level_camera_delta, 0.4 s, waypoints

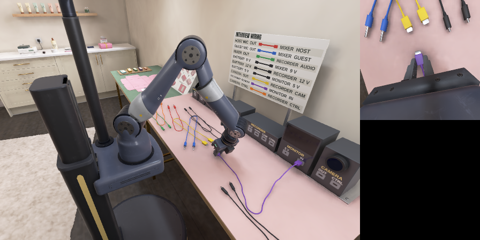R 180 592 688, -19 91 38, 89 0 45, 19. Base. Camera 1429, -1 51 86, 100 1 0

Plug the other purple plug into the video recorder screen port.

R518449508493522497481 B500500500
